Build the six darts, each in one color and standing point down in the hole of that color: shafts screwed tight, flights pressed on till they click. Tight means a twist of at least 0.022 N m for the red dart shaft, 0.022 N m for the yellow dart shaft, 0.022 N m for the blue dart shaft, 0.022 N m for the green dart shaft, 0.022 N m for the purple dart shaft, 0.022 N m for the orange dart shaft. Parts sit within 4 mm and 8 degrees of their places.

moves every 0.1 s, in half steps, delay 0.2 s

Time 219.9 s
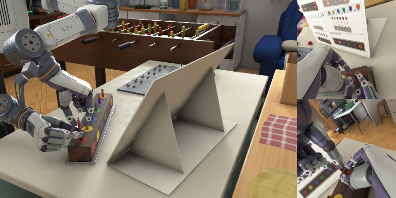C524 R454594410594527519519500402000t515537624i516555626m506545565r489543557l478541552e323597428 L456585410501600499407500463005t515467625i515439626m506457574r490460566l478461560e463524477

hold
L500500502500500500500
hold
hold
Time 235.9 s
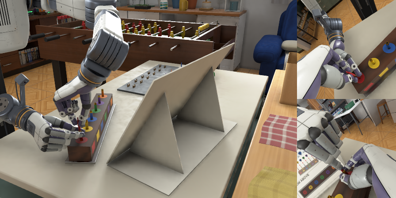C524 R455594410594527518519500402000t515537624i517554625m506544567r490541559l478540553e324597427 L454585410500600500596500471000t515463625i517443625m507455563r490458556l478459551e463526476

Lt500502500i499499500m500501505r500500503l500500503
L500500500500496500500m500501504r500501504l500501503
L502502500500460498500m500501508r500501507l501502505
L502502500500416498500m500500505l500501503e558506584
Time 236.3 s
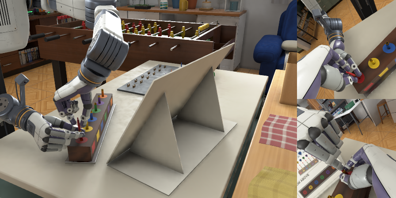C524 R455594410594527518519500402000t515537624i517554625m506544567r490541559l478540553e324597427 L455585410500600500596500472004t515467625i516440625m507456565r490458558l478459553e463526476

L505500503498388500500r500501504l500500503
L502498502498384502500m500500502r500500502l500500502e562494612
L500500500498390502500m500500502r500500502
L498498498496400501500e537464578
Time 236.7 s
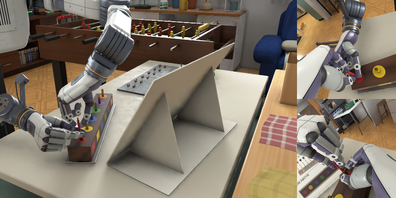C524 R455594410594527518519500402000t515537624i517554625m506544567r490541559l478540553e324597427 L455585410501600500595498530005t515467625i516440625m507456571r490460564l478460557e472526490

L498500500496408501500m499500502l501500501
L500498502498422500500e516444540
L500500502498434500500
L500500500498438500500m500500501l500501501
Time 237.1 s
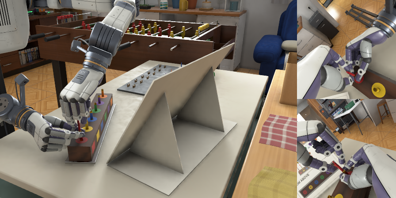C524 R455594410594527519519500402000t515537624i517554625m506544567r490541559l478540553e324597427 L455585410501600500555499584004t515467625i516440625m506457573r490460566l479460558e480520506

L498500502498438500500
L498500500500438502500e500494500
Re500502500 L498500500500438502500e503540505
L502502500500434500500e501566506
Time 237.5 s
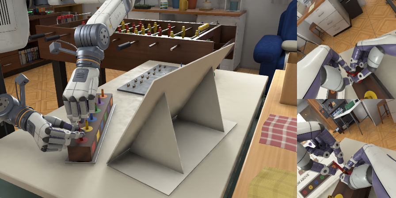C524 R455594410594527519519500402000t515537624i517554625m506544567r490541559l478540553e324597427 L455585410501600500513500599004t515467625i516440625m506457574r490460566l479461560e481509508

L502498500498420498500
L500498500500406498500
L500498498500394498500
L500500498500386500500e467520419
